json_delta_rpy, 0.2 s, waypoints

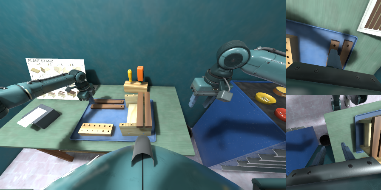R 368 -236 246, 0 1 -100, 1 100 1, 50. L 534 342 67, 0 0 -100, 100 -3 0, 0. Base. Head 0 45. Camera 111 0 559, 71 0 -71, 0 -100 0

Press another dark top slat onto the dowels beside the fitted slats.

{"right": {"position": {"x": -0.1, "y": 0.2, "z": 0.2}}, "left": {"position": {"x": 0.0, "y": -0.2, "z": -0.2}}}
